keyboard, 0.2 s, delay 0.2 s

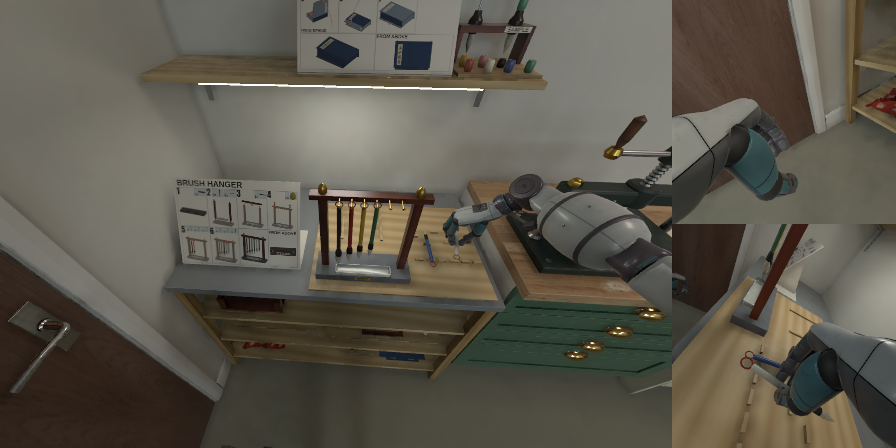R 414 648 587, -5 100 2, -96 -5 28, 7, tips 21 43 153, 30 71 154, 5 70 155. L -329 1172 72, -1 97 25, 97 7 -22, 40, tips 21 -27 153, 30 -88 154, 6 -88 155. Base. Camera 1536, 0 70 72, 100 0 0

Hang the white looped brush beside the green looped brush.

R> a11 r14 s15 i1 e10 j7 x7 L> x1
